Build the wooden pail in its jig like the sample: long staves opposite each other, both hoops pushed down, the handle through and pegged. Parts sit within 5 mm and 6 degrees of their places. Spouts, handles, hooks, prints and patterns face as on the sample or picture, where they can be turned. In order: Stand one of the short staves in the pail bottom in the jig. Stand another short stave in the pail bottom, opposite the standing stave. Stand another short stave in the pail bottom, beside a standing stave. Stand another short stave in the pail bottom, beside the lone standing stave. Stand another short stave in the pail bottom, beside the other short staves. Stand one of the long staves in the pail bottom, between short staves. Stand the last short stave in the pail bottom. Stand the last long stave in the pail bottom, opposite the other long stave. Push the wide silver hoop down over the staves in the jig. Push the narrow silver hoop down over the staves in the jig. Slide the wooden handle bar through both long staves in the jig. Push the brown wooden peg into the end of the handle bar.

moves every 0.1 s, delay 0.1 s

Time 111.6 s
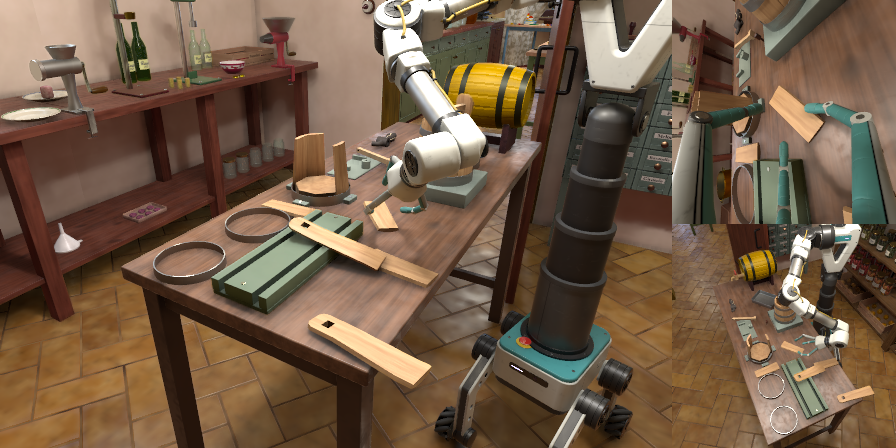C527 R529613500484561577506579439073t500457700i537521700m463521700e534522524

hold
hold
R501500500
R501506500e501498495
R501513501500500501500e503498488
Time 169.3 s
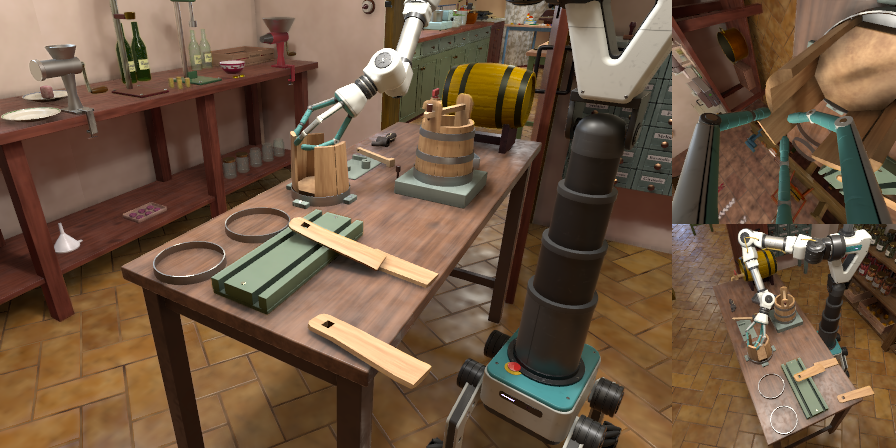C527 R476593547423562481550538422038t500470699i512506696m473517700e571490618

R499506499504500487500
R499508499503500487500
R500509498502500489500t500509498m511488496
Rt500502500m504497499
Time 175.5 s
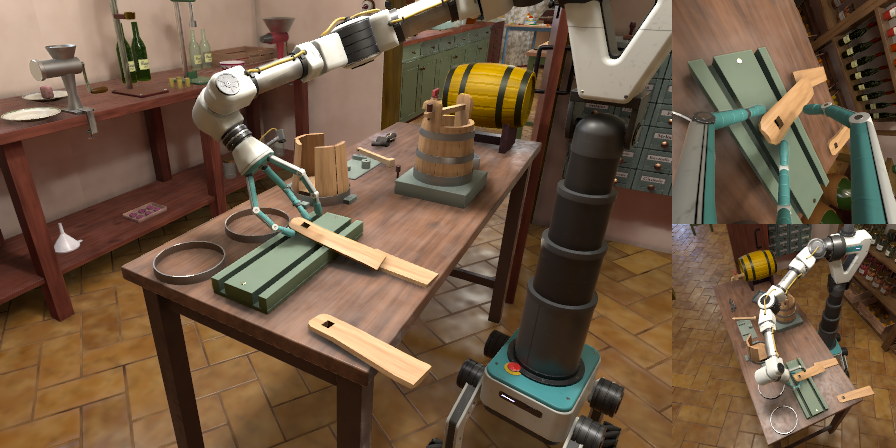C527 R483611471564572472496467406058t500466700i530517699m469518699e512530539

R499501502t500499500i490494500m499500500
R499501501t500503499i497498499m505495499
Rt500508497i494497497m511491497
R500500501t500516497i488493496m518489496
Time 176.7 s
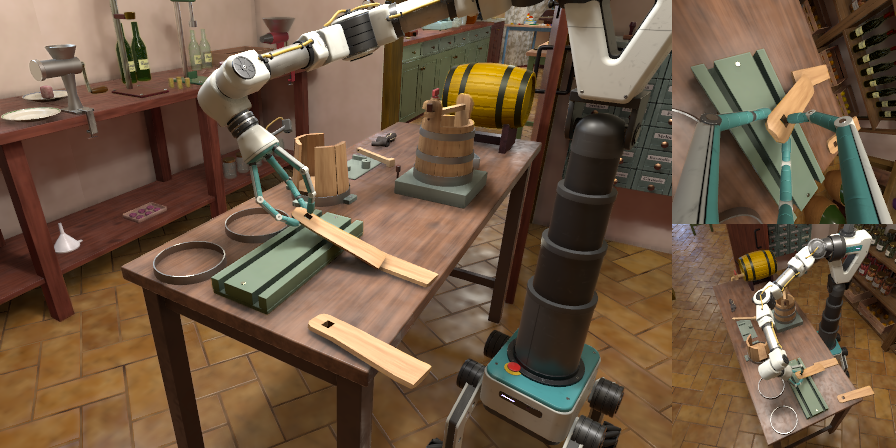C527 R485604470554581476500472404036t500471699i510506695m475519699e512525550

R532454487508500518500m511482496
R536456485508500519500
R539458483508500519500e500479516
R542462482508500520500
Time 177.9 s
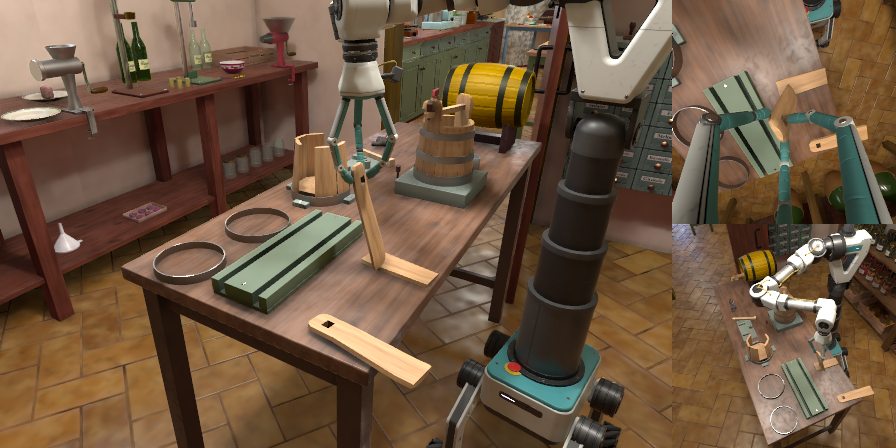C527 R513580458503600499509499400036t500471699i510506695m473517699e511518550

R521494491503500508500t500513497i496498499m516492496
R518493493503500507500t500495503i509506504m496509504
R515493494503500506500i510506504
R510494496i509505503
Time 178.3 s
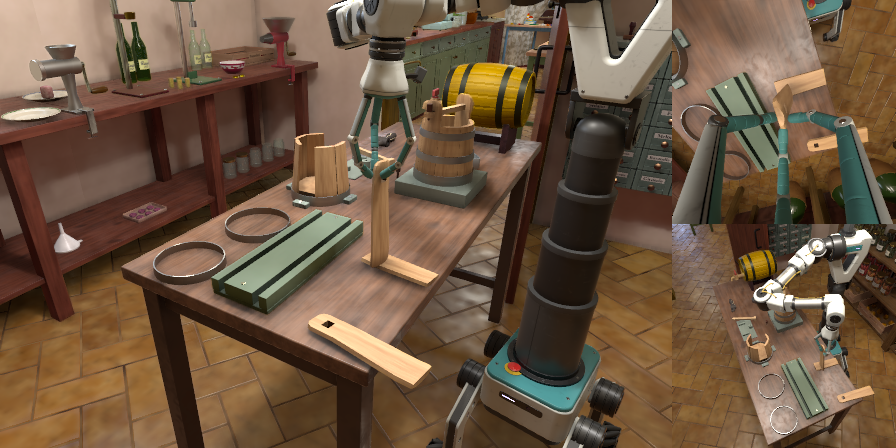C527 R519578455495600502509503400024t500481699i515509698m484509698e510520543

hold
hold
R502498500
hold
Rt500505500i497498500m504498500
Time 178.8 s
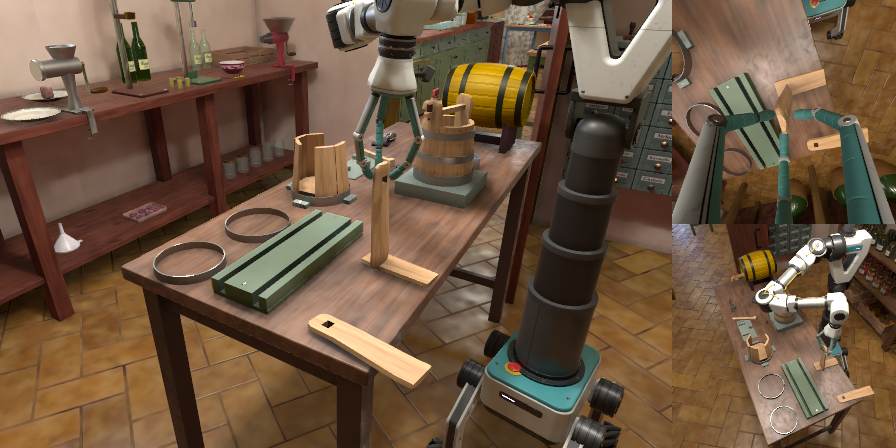C527 R520577454492600504509505400034t500477700i520512699m480512700e509521540

R501499500t500506500i496498500m505497500
Rt500506500i496498500m505497500
R501499500t500506500i496498500m505497500
Rt500506500i496498500m505497500
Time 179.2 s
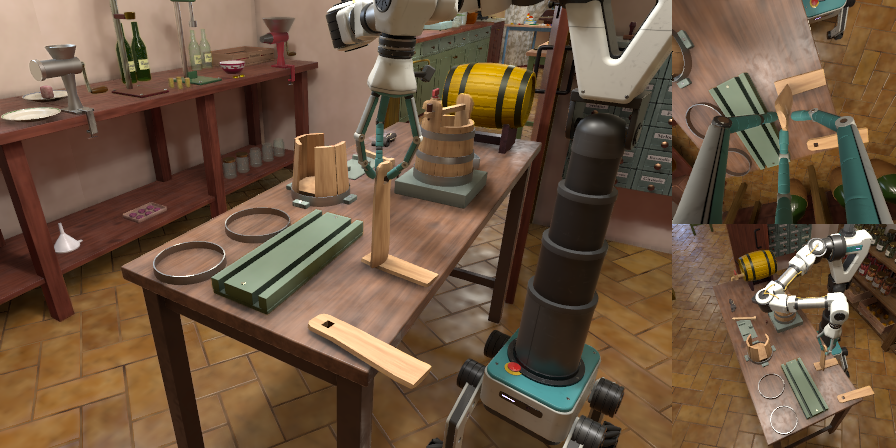C527 R520577454492600504509505400020t500485700i515509699m486508700e509521540

Rt500506500i496498500m505497500
Ri496498501m505497500
Ri496497500
Rt500504498i496497498m504498498
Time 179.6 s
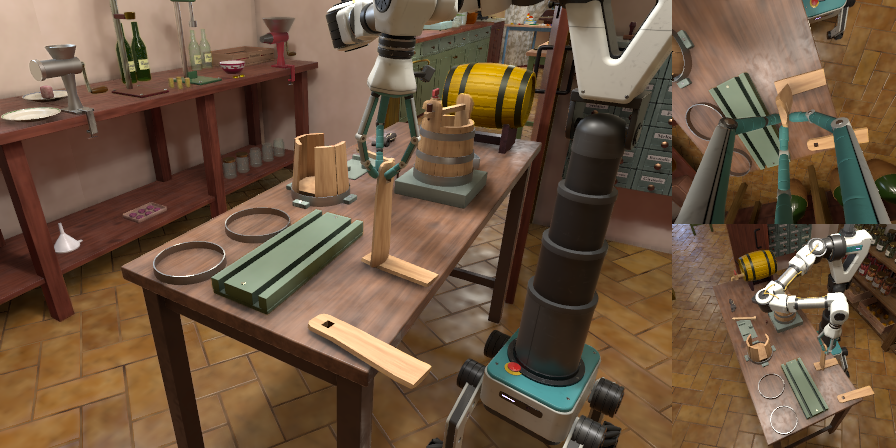C527 R520577454492600504509505400010t500490700i512507700m491505700e509521540

Rt500506498i495496497m505497498
Ri494496497m505498498
R501499499
Ri493495497
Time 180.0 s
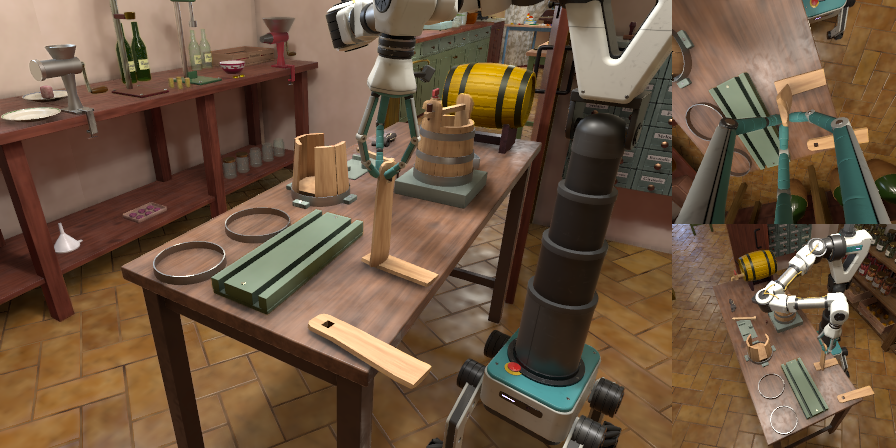C527 R520577454492600504509505400008t500492699i512507699m492505699e509521540

R500499499
R500498499m505498498
R499498498
Rt500504498
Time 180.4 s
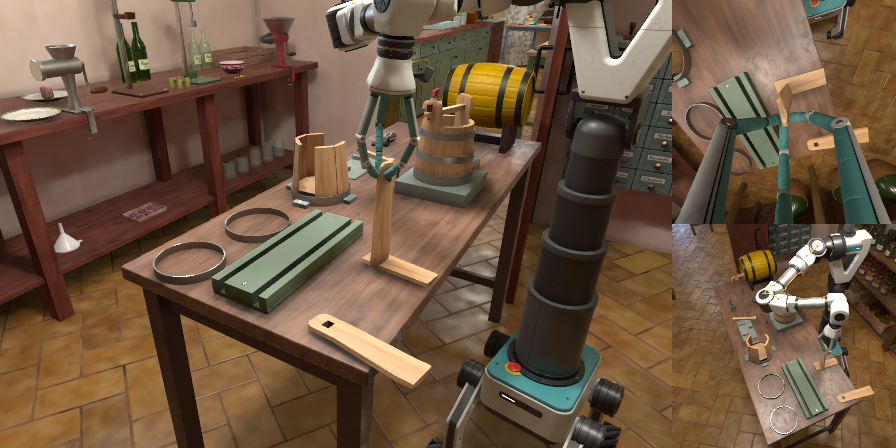C527 R520578454492600504509505400008t500492699i512507699m492504699e509521540

Ri492495497
Rm505498498
hold
Rt500505499
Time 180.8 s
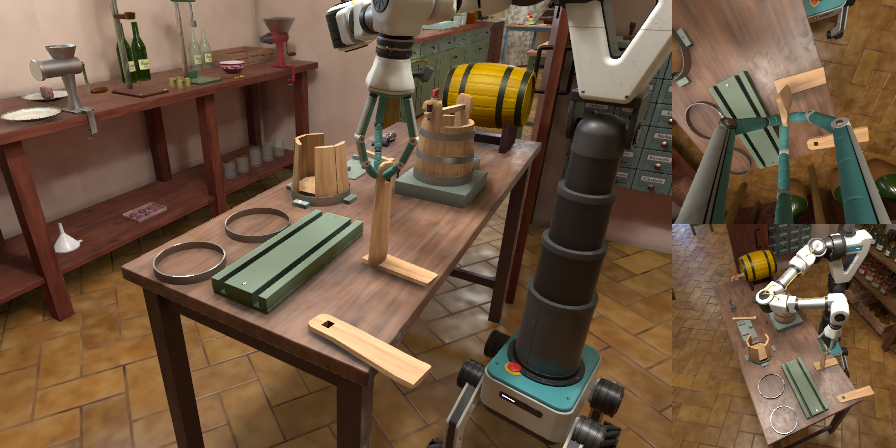C527 R519577454492600504509505400008t500492699i512507699m492504699e509521539

Rm506498498
Ri491494496
hold
hold
R501497500
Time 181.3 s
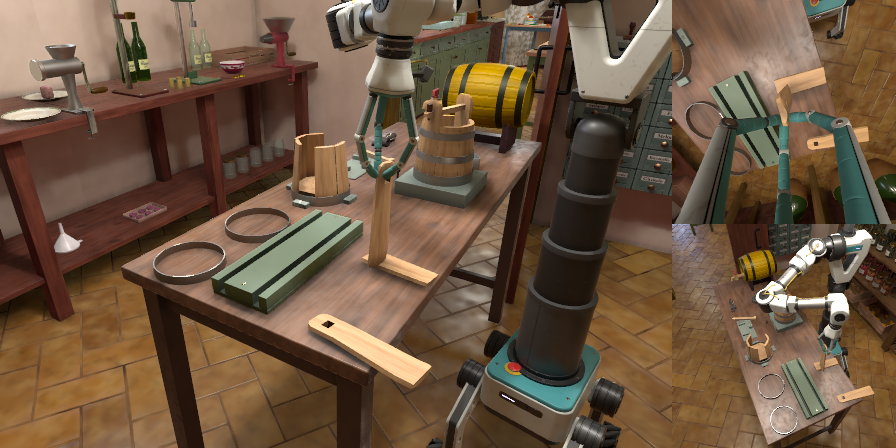C527 R519577454492600504509505400007t500493699i512507699m493504699e509521539

R501495500
R501492501
R500488501e498490503
R500486501e497486503
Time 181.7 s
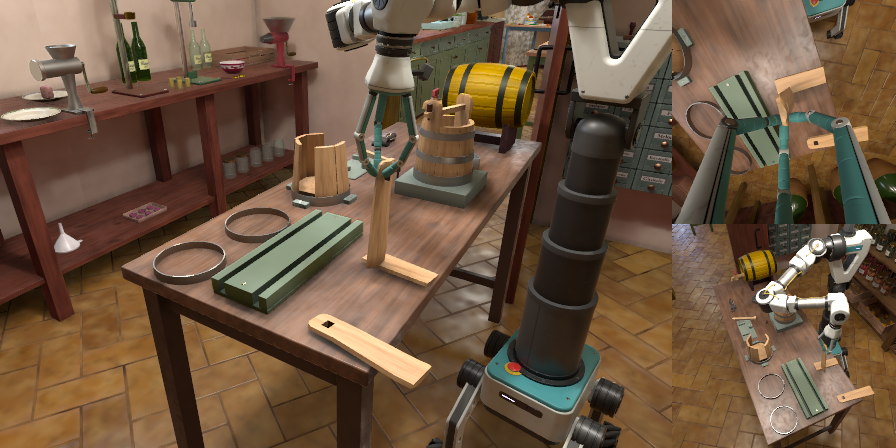C527 R519576454492600504509504400007t500492699i512507699m493504699e509520539

R500485501e496482505
R500486501
R500489501
hold
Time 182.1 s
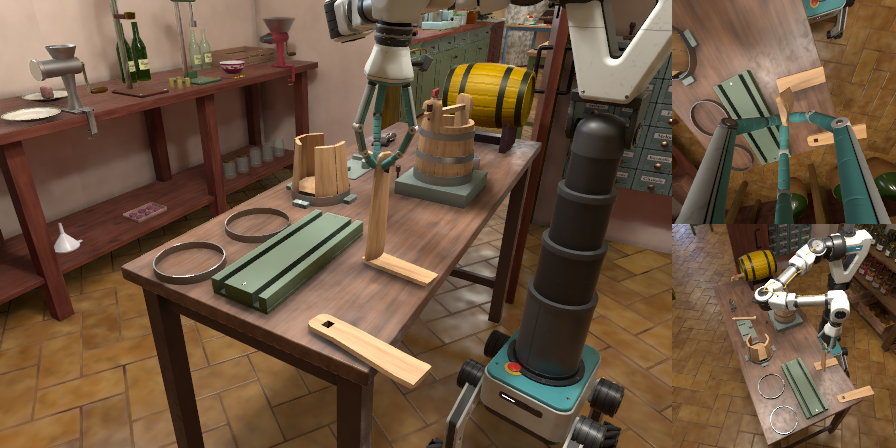C527 R519572454492600504509505400007t500492699i512507699m493504699e508516540

hold
hold
hold
R499491506500504500500t501507497i488492495m507498497
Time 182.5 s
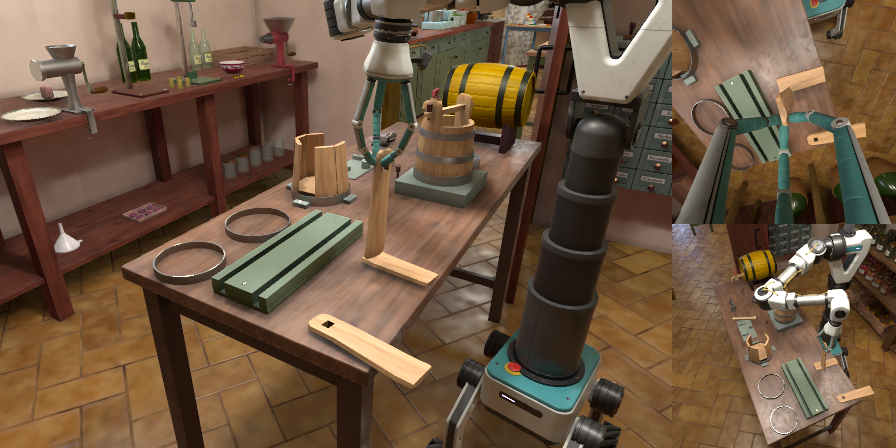C527 R518571454492600504509505400007t500492699i512507699m493504699e508515540

R494482513500508499500t501510496i485490493m512495495
R486473525500515498500t501510496i484489493
R479469537501520497500
R473475548501524497500t501509497i483489493
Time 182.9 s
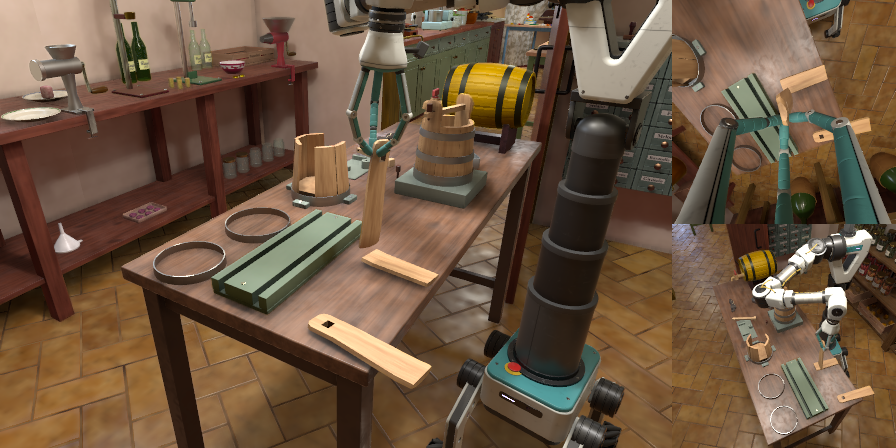C527 R515566460495600505497505400006t500493699i512507699m494504698e508512545

R469484555501526497500t501509497
R466493559501526497500
R465497561501527497500
R464498562501527497500
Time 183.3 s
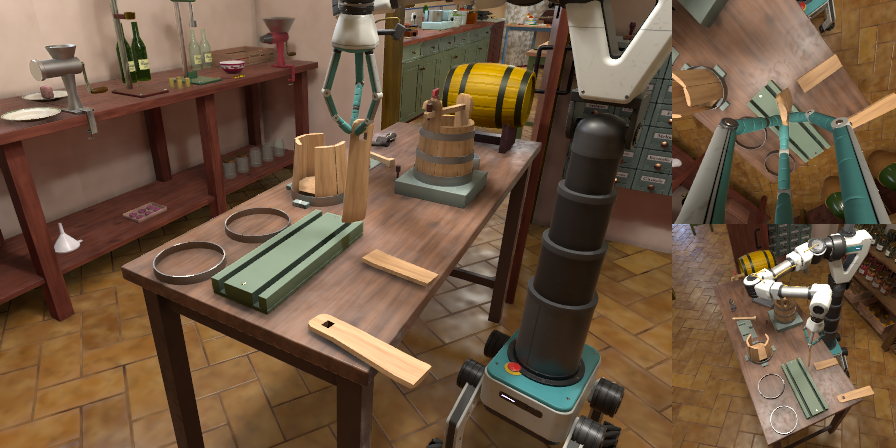C527 R506562475499600506473506404006t500493699i511507699m494504698e511507558

R464499562501527497500
R464498562501527497500
R465499562501526497500
R464499562501526497500t501509496i483489492m510496496
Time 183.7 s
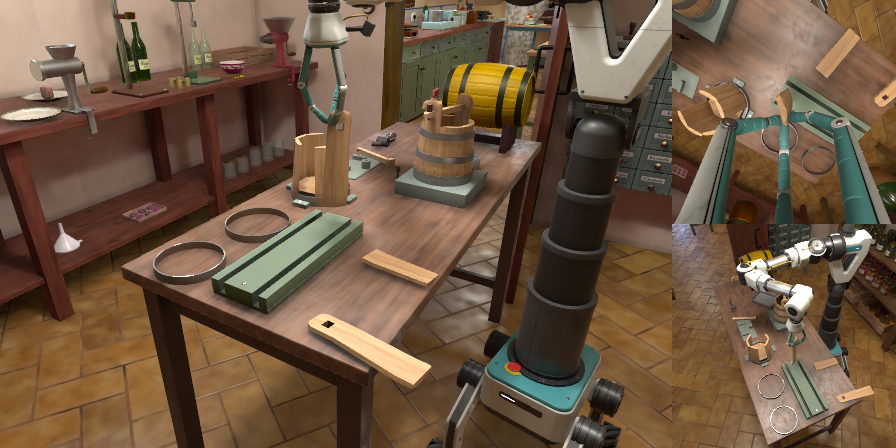C527 R495562494505600507448508415006t500493699i511507699m494504698e518500574

R464499563501526497500
R464499562501527497500
R465499561501527497500
R467502555501527497500
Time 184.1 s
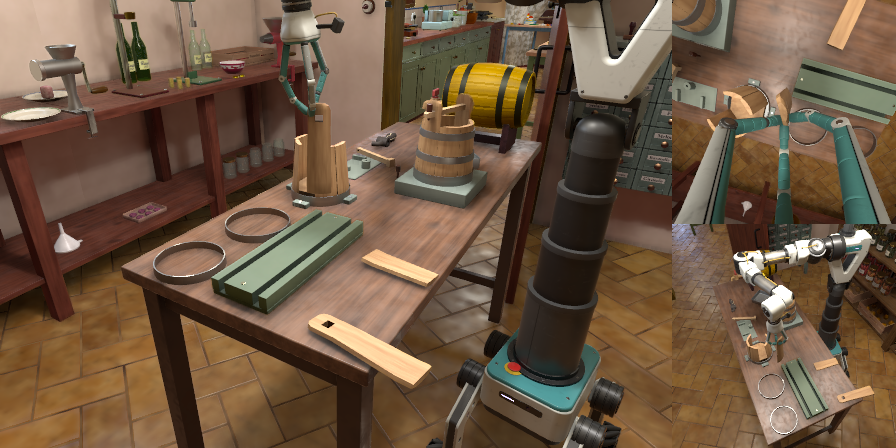C527 R484563512510599505426511433006t500493698i511507699m494504698e525493585

R469505548501526497500
R474509538501525498500
R479512530501523498500
R488512524501519498500t501509497i484490493m510497497
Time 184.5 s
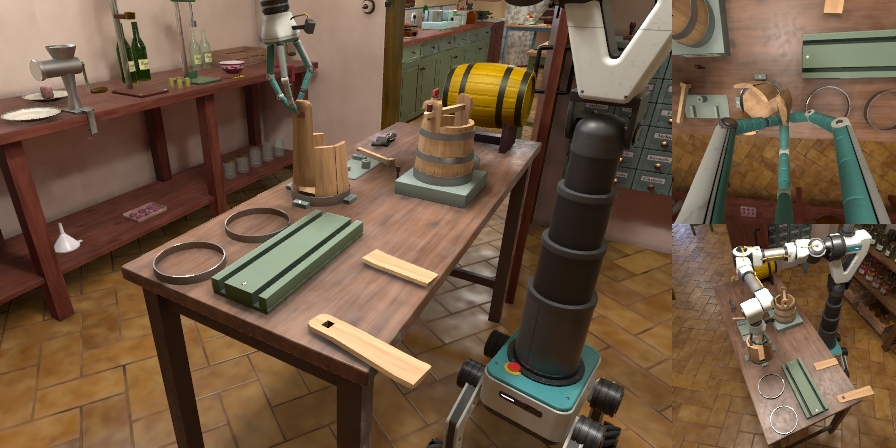C527 R473565528515599502410515459006t500493698i511507699m494504698e529489590

R496511520501514499500
R503510517500510499500
R507508514500506500500t501509497i483489492
R507505510500504500500
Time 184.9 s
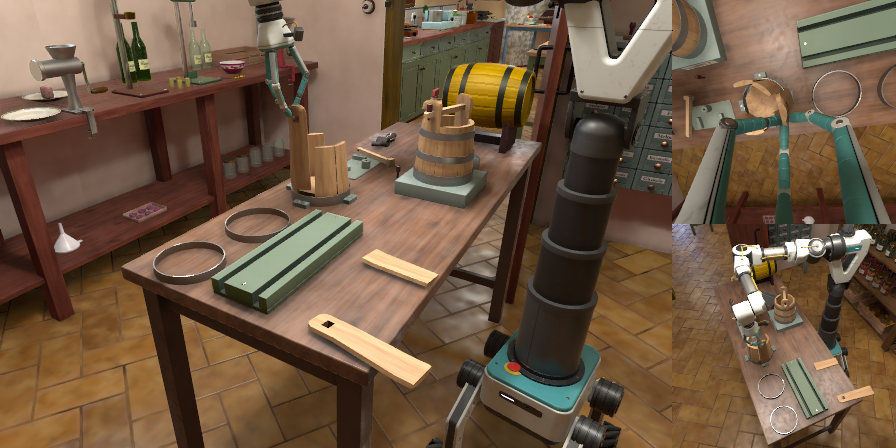C527 R472569533517599501406516471006t500493698i511507699m494504698e531487592

R506503507e503502504
Re502502502
R503500502500501500500
hold
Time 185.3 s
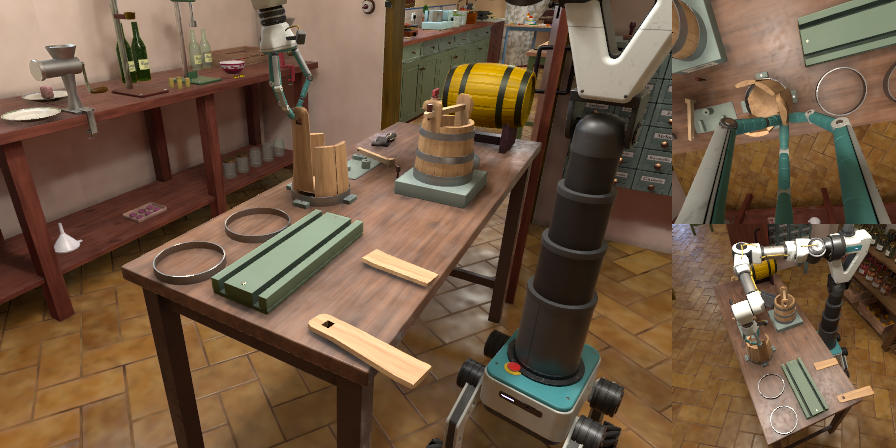C527 R473570535517599500405516473006t500493698i511507699m494504698e532487593

hold
hold
R501500500
R501503501500501500500
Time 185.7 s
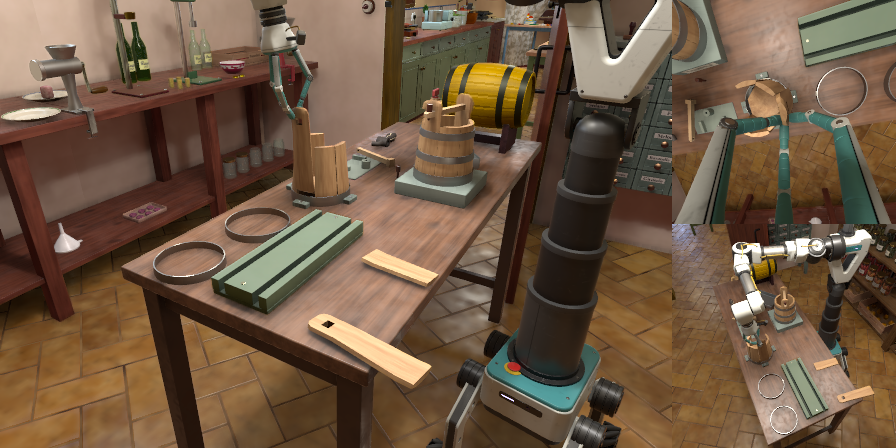C527 R474570535517599500405517473006t500493698i511507699m494504698e533487593

R501507502500502500500
R502509503
R503508504500502500500
R505505505
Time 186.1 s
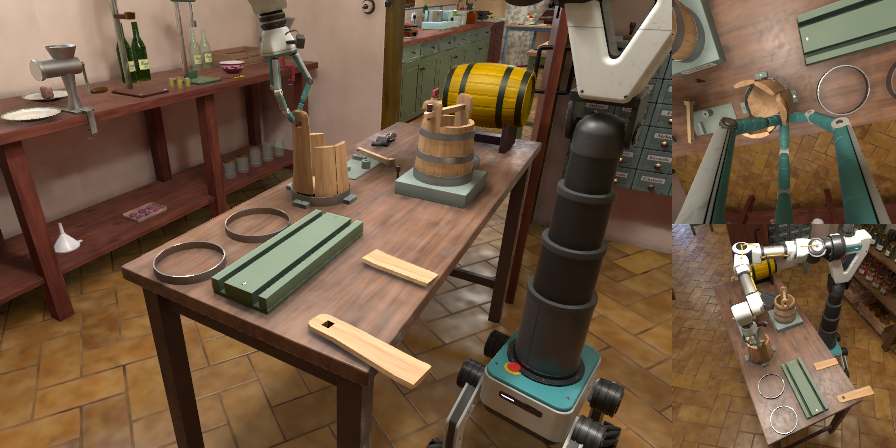C527 R473573536517598500405517475006t500493698i511507699m494504698e532487593

R506502506500501501500
R506500508
R507499509
R507499508
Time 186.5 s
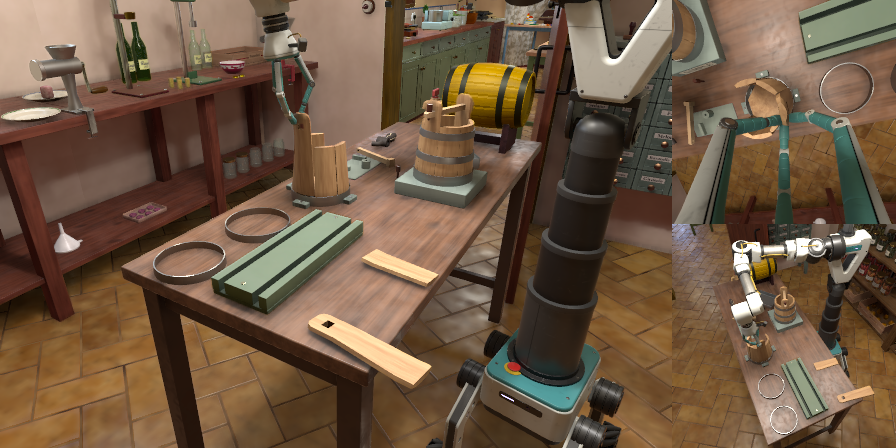C527 R475574538517599500404516476006t500493698i511507699m494504698e534485595

R506499507
R505499506
hold
hold
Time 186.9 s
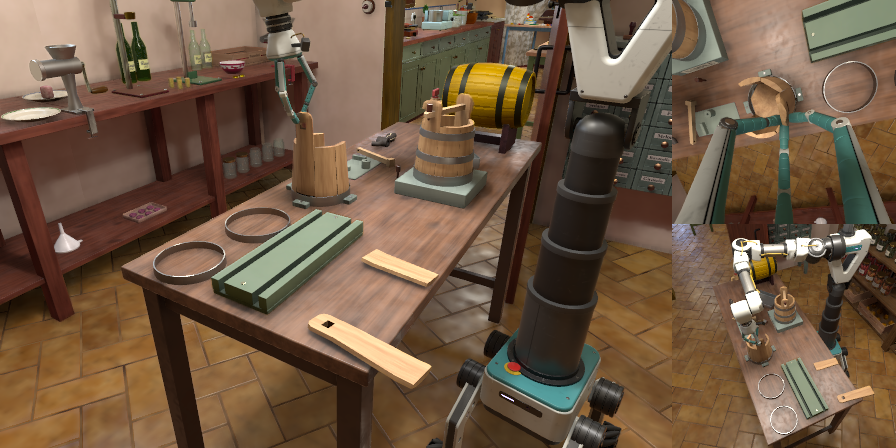C527 R476574540516599500404516476006t500493698i511507699m494504698e536484596

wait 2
R502499500
R502501500
R502503500
R501506500
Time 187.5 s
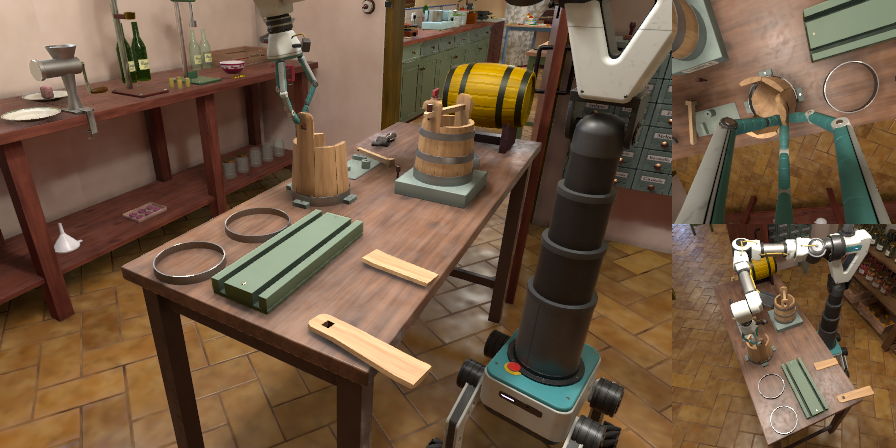C527 R476575540517599500404516476006t500493698i511507699m494504698e536484596

R501509500t501509497i484489492m509498497
R501511501
R501510501
R501509500t501507498i488492495m507498498
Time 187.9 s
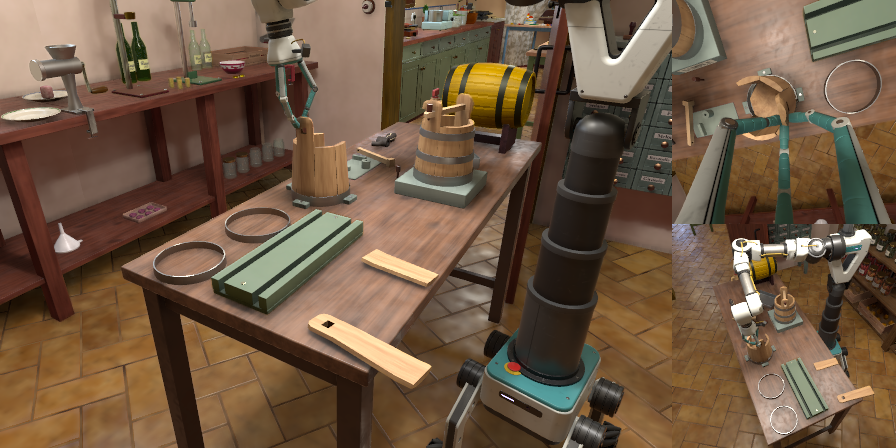C527 R476578541517599500404516476006t500493699i511507698m494504698e535484596

Rt500502499i496497498m502499499
Rt500499500i501500500m499500500
Rt500499500i501500500m499501500
Rt500498500i501501500m498501500
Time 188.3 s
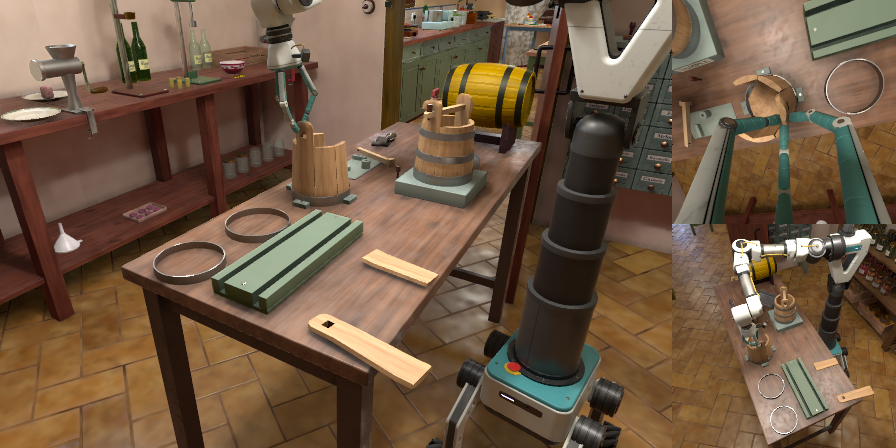C527 R476580540517599500404516476009t500492699i513507699m493504699e535485596

Rt500498500i501501500m498502500
Rt500493500i504503500m494503500
Rt500487500i510506500m489506500
Rt500483501i514508501m485508501
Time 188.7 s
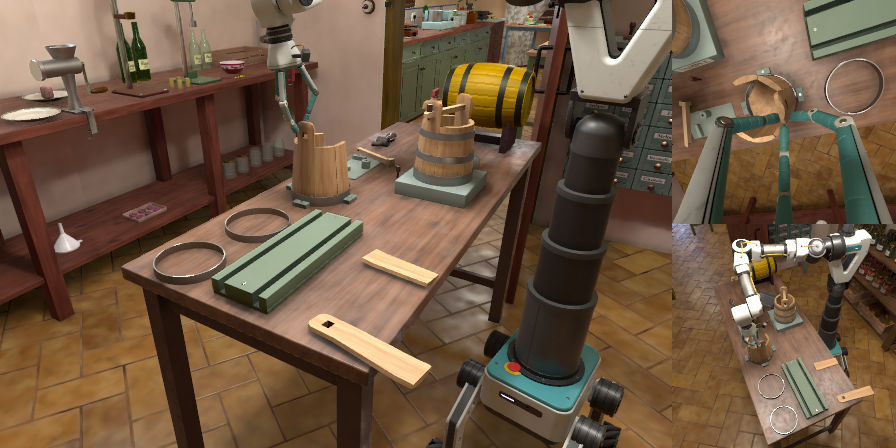C527 R476580541517599500404516476024t500483699i519511699m486509699e535485596

Rt500482501i515509501m484509501
Rt500483500i515508500m485509500
Ri509505500m490506500
Ri503502500
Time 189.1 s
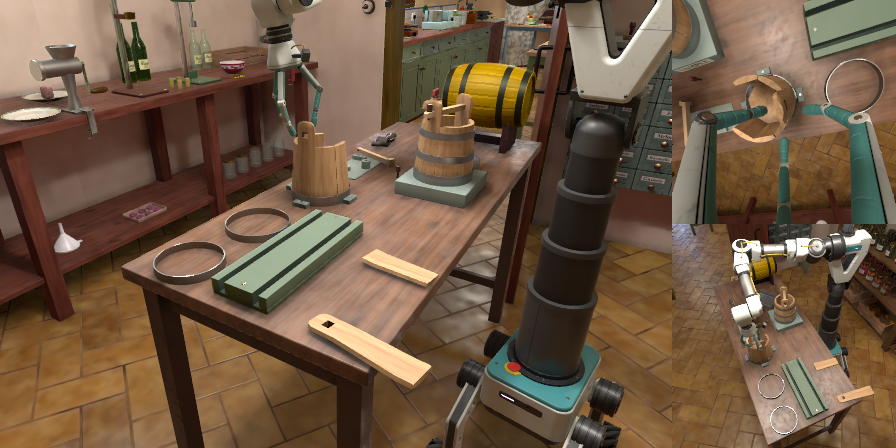C527 R476580541517599500404516476065t500462700i536521699m468519699e535485596

Ri498499500
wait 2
R502498500
R502492500
R502484499
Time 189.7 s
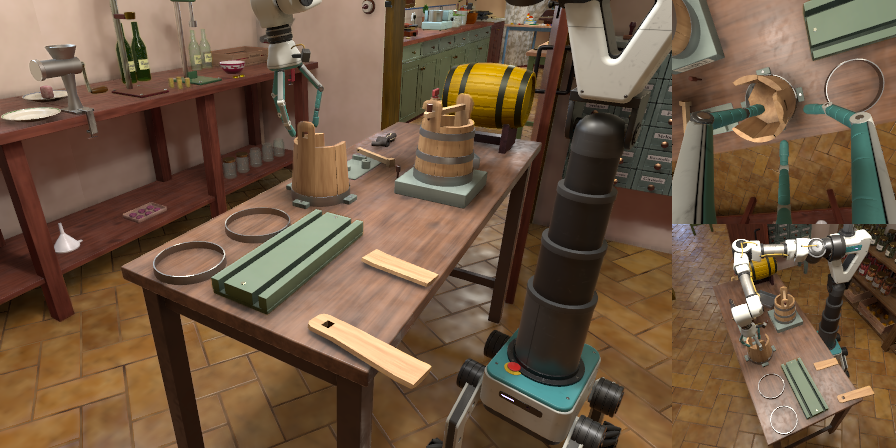C527 R476580541517599500404516476068t500460699i535520699m465520699e535485596

R504477495501498499500
R506475487502495499500t500497500i502501500m497501500
R511483473505488498500
R516495460508483497500i502501500
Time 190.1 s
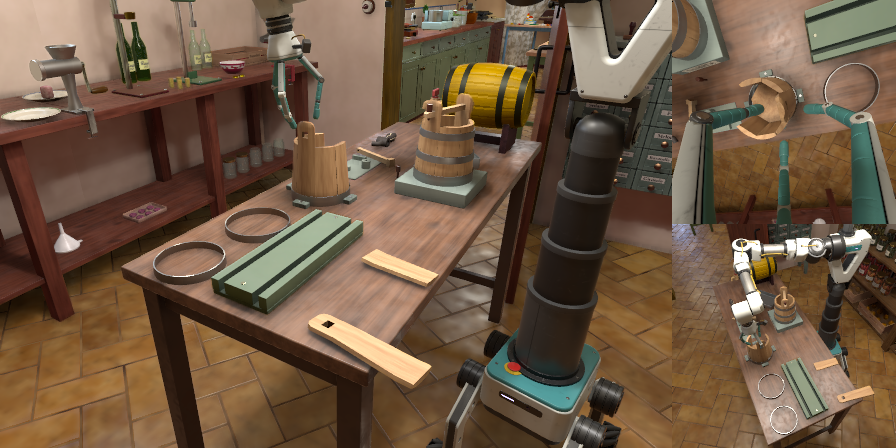C527 R476574539517599501405517473071t500458699i536521699m464521699e535484596

R520505450510478496500
R521511446511476496500
R522512444511475496500
R523513444511475496500
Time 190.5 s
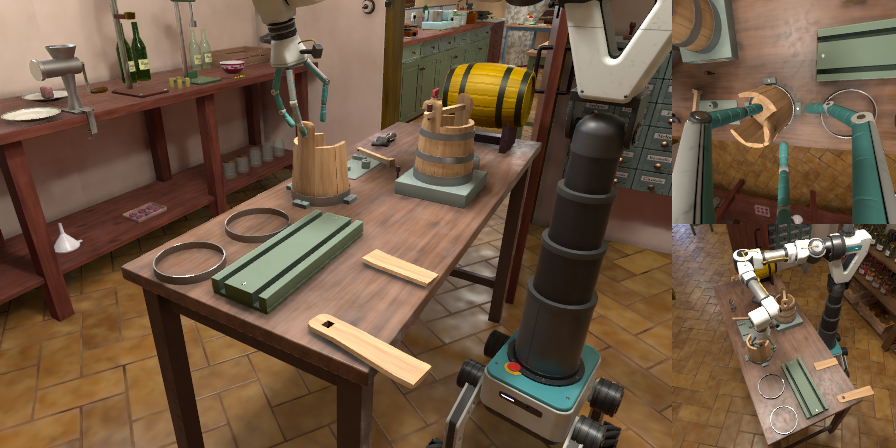C527 R482575525519597515414524455073t500457699i537521699m463521699e527492588

R524514444511475496500
R525517445511475496500e472536446
R525520449511475498500e476535445
R525523453510475499500
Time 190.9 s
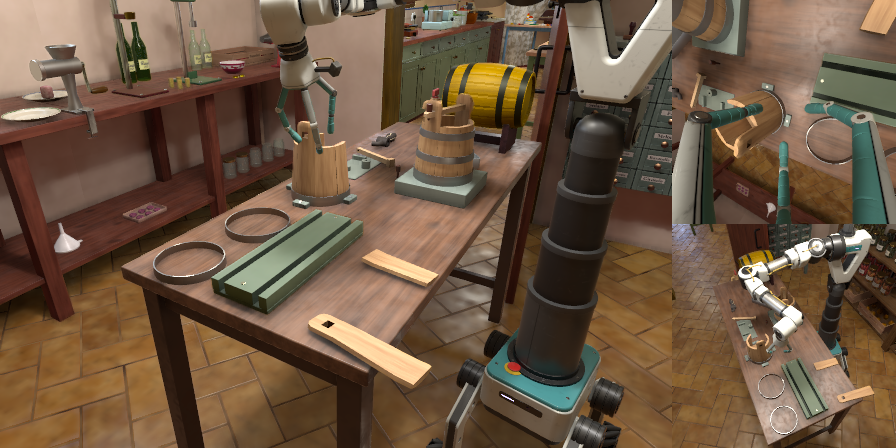C527 R489581508516593533432535436073t500457699i537521699m463521699e515507568

R526527457510475501500
R526532461509474502500e488523455
R527537466508474503500e490516458
R527539470507474504500e491509460
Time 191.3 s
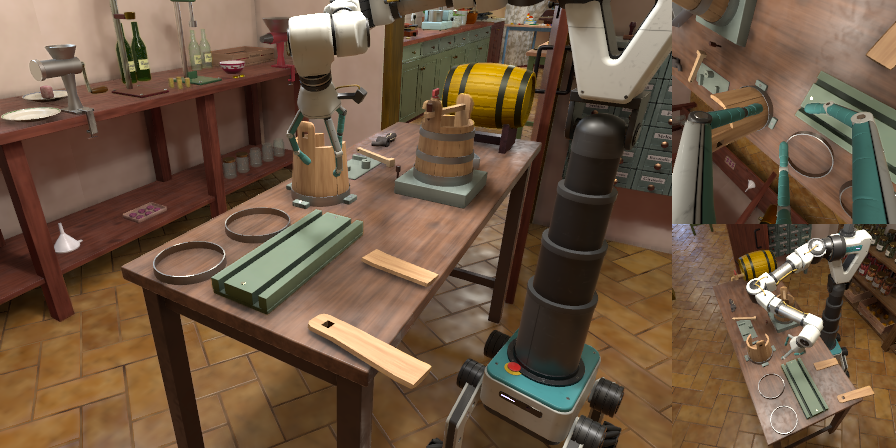C527 R495589497506589544448541425073t500457699i537521699m463521699e511514556

R528541472507474504500e492507460
R528541473507474504500e493507458
R528539473507474504500e495509455
R529536472507474504500e496507451
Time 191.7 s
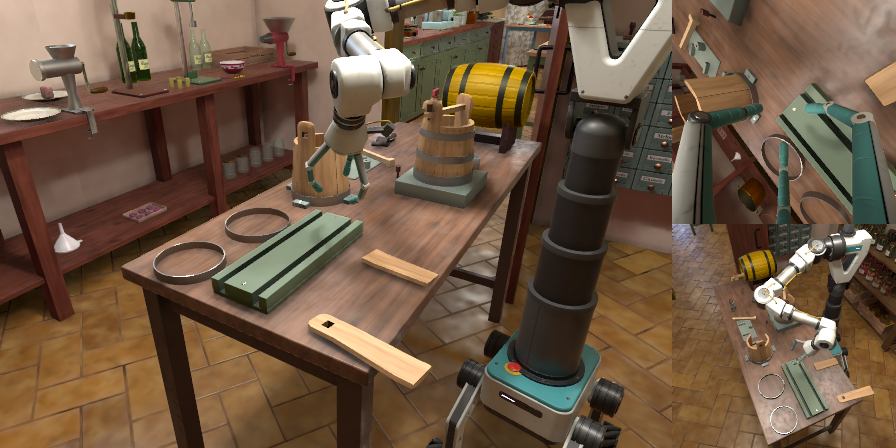C527 R502601489490585551468546417073t500457699i537521699m463521699e509517543

R532531470508474503500e497504445
R534526468509474502500e499500437
R535520465510474501500e501494431
R536514463511475500500e505490425
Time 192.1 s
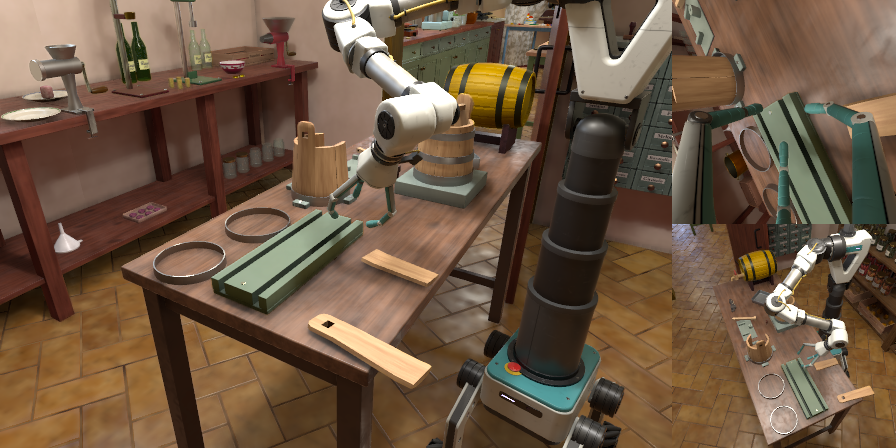C527 R512612478471579553493554416073t500457699i537521699m463521699e508519520

R537510462512475499500e510487421
R538507462513476499500e516491422
R538506461513476498500e521498428
R539505461513476498500e527501429
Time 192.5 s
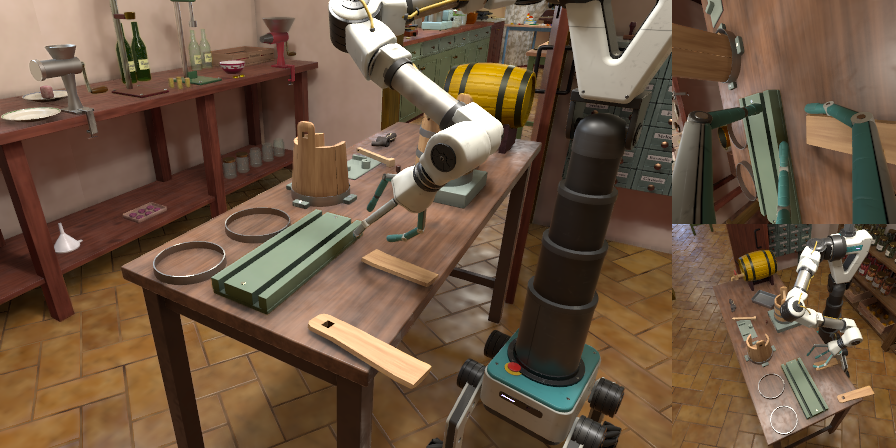C527 R522615467457573554515564425073t500457699i537521699m463521699e512516496

R539505461513476498500e531499431
R539504461513476498500e535501434
R539504461513476498500e537505441
R538505462513476498500e538509448
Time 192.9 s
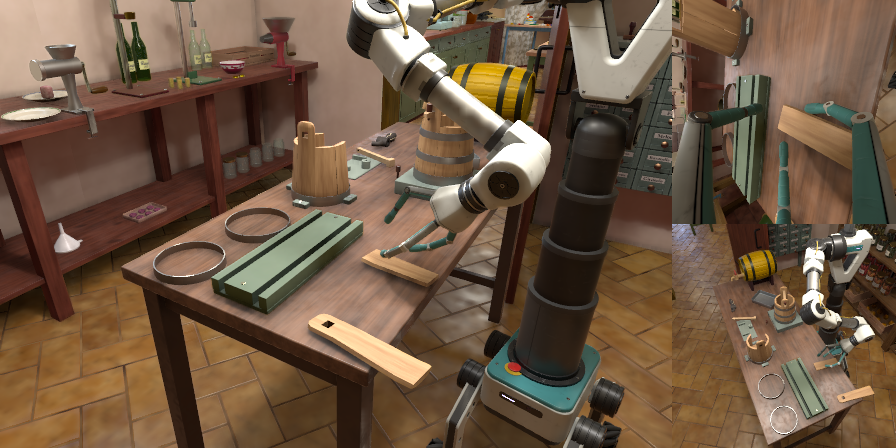C527 R532616454445566551533574441073t500457699i537521699m463521699e522517475

R534504468511479499500e536504454
R527503474508483499500e532496460
R518501483e522492472
hold
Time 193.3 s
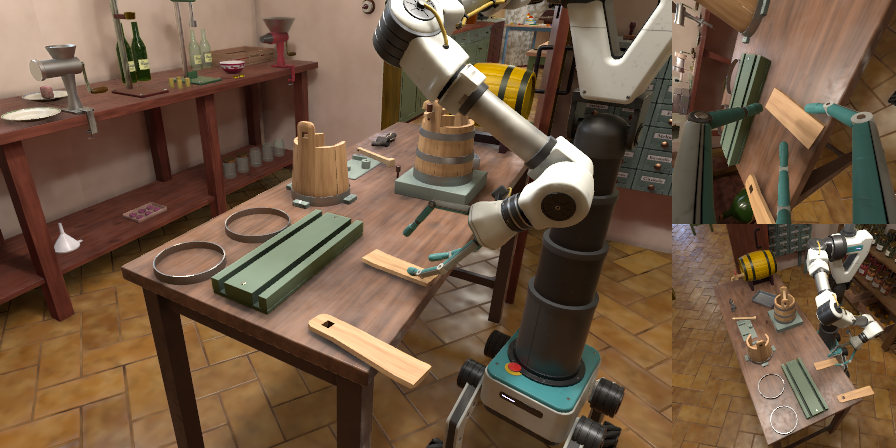C527 R540617446437562546544578456073t500457699i537521699m463521699e531518464

R504500497501498500500
hold
R501499500
hold
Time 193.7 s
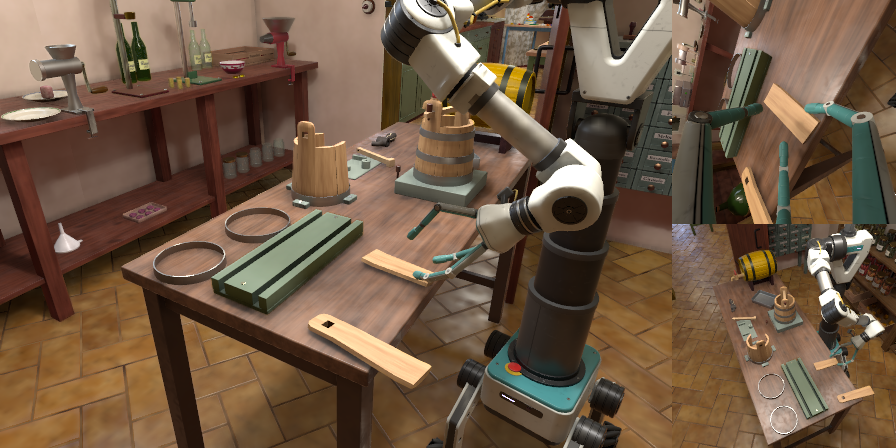C527 R541617444435561545545579458073t500457699i537521699m463521699e534516460

R502500500
R501507501
R501514501
R501517501
R502515500t500503500i498499500m502499500
R502511499t500508500i493496500m507496500
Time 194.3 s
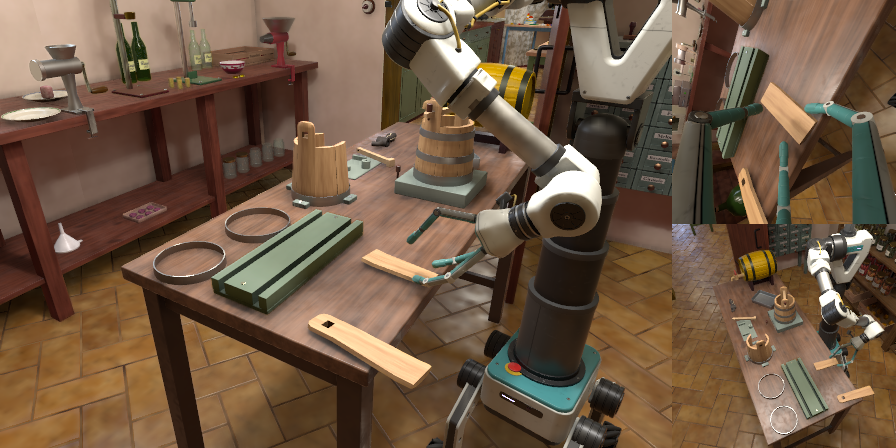C527 R541620445435561545545579458073t500457699i537521699m463521699e535518460

R503507499t500512500i490494500m510494500
R503504498t500512500i490494500m510494500
R503503498t500511500i490494500m510494500
R503502498t500500499i496499499m504499499
